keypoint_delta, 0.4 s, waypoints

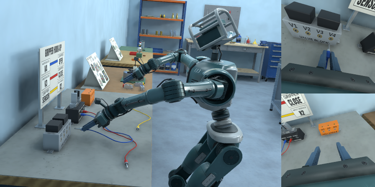R -69 433 1958, -82 58 3, 3 -1 100, 54. L -225 553 1391, -80 60 4, 4 0 100, 13. Base. Camera 608, 2 25 97, 100 -7 0

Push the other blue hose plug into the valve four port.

R500500500 L480501503499500488500500513 B500500500
